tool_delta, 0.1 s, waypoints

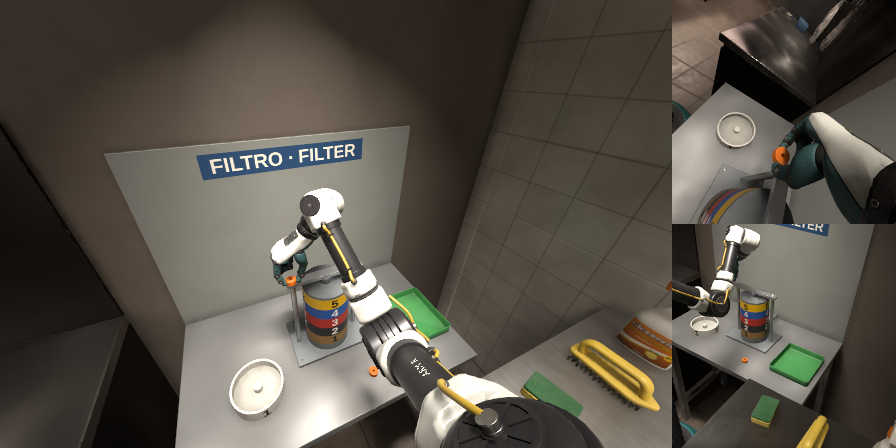R -117 466 485, 0 100 0, -95 0 -30, 11, tips 15 29 124, 16 64 125, 7 45 62, -10 43 56, -22 42 51. Base. Camera 790, 0 52 85, 100 0 0

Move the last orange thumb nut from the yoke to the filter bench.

R574505528500501506489t502519494i503480493m500500500r500500500l500500500 B500500500
